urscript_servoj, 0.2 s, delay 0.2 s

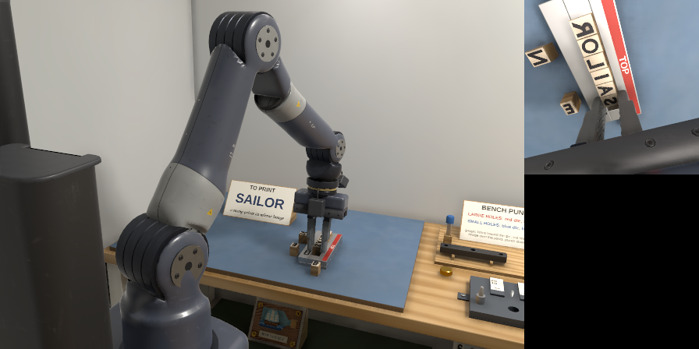R joints 16 36 90 -3 61 163, 457 -120 47, -13 0 -99, 6 -100 0, 19. Torso joints 477. Base. Camera -502 -433 537, 86 40 -31, 43 -90 0
servoj([0.2727, 0.6324, 1.5776, -0.0452, 1.0609, 2.8364])
rq_move(211)
set_torso([0.477])
set_base([0.000, 0.000, 0.0000])

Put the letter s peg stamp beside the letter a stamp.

servoj([0.2765, 0.6354, 1.5765, -0.0362, 1.0598, 2.8270])
rq_move(177)
set_base([0.000, 0.000, 0.0001])
